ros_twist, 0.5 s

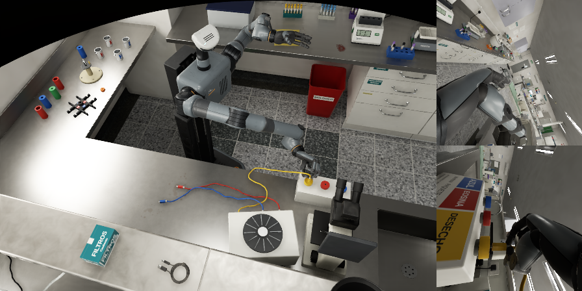R 761 -135 186, 45 -83 -32, 84 28 45, 0, tips 16 33 107, 24 49 108, 6 44 67, -13 40 59. L 413 313 543, 88 -45 17, -48 -85 23, 96, tips 17 13 122, 29 -106 123, 6 -107 125, -18 -107 121. Base. Camera 889 -934 1520, -38 44 -82, 81 58 -7

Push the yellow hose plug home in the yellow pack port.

right_twist: {linear: {x: -0.002, y: 0.001, z: -0.010}, angular: {x: 0.00, y: 0.01, z: 0.00}}
right_gripper: {position: 0.000}
right_thumb: {thumb_x: 0.001, thumb_y: 0.009, thumb_z: -0.005}
right_index: {index_x: 0.000, index_y: -0.009, index_z: -0.008}
right_middle: {middle_x: 0.000, middle_y: 0.002, middle_z: -0.007}
right_ring: {ring_x: 0.000, ring_y: 0.006, ring_z: -0.005}
left_twist: {linear: {x: 0.000, y: 0.000, z: 0.000}, angular: {x: 0.00, y: 0.00, z: 0.00}}
left_gripper: {position: 0.096}
left_thumb: {thumb_x: 0.000, thumb_y: 0.000, thumb_z: 0.000}
left_index: {index_x: 0.000, index_y: 0.000, index_z: 0.000}
left_middle: {middle_x: 0.000, middle_y: 0.000, middle_z: 0.000}
left_ring: {ring_x: 0.000, ring_y: 0.000, ring_z: 0.000}
cmd_vel: {linear: {x: 0.000, y: 0.000}, angular: {z: 0.000}}
